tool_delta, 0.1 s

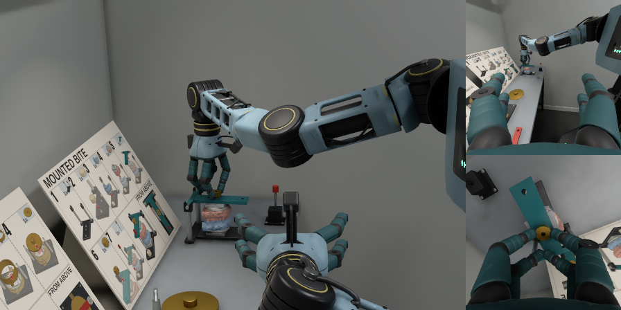R -72 565 1535, -1 100 -1, -56 -1 -83, 18, tips 18 -17 130, 19 17 130, -19 6 127, -19 -6 127. L 64 380 855, 6 7 100, 100 0 -6, 112, tips 19 66 131, 19 -66 131, -19 -66 131, -19 66 131. Base. Camera 679, -1 30 95, 100 3 0

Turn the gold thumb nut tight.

R504489502500500573485t500512496i500481492m500492496r500507496 L500500500
